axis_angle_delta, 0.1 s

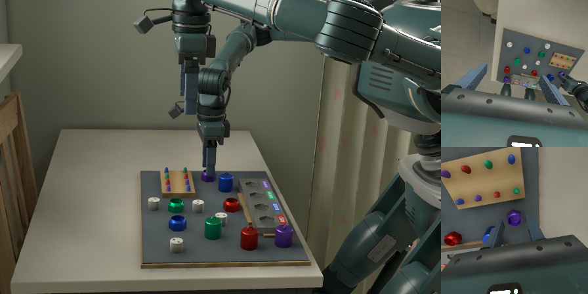R 440 -170 45, -1 0 -100, 5 -100 0, 45. L 524 155 304, 0 0 -100, 0 -100 0, 110. Base. Camera 625 1305 622, -13 -93 -33, -99 12 5

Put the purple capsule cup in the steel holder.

right position: 0.0 0.0 -1.0; rotation: -0.23 -0.53 -0.82 0.1
base: 0.0 0.0 0.0
